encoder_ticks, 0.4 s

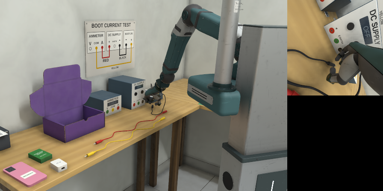R joints -13 65 92 -20 -35, 669 133 19, 25 -29 -92, 77 64 0, 15, tips 17 26 106, 17 68 108, 6 44 74. Torso joints 739. Base. Camera -821 677 544, 91 -29 -28, -30 -95 3
1901,2791,3100,1818,1654,15,17,26,106,17,68,108,6,44,74,739,0,0,2048

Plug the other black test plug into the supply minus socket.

1903,2833,3058,1816,1653,17,17,25,106,17,69,108,6,44,74,739,0,0,2048
